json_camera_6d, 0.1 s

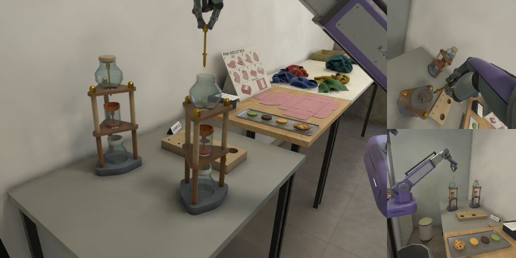R 33 -274 766, -2 92 40, -86 -22 46, 8, tips 15 36 122, 24 59 122, 7 59 123, -8 30 73, -18 31 65. Base. Camera 587, 2 -92 -40
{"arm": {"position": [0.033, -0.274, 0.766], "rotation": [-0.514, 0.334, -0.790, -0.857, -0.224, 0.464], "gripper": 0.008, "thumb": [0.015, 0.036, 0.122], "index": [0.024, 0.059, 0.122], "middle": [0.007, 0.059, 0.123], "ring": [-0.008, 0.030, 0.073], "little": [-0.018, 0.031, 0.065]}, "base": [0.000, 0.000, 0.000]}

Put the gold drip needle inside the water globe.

{"arm": {"position": [0.036, -0.261, 0.755], "rotation": [-0.513, 0.331, -0.792, -0.858, -0.219, 0.464], "gripper": 0.005, "thumb": [0.015, 0.038, 0.121], "index": [0.024, 0.060, 0.122], "middle": [0.006, 0.056, 0.122], "ring": [-0.008, 0.030, 0.073], "little": [-0.017, 0.031, 0.067]}, "base": [0.000, 0.000, 0.000]}
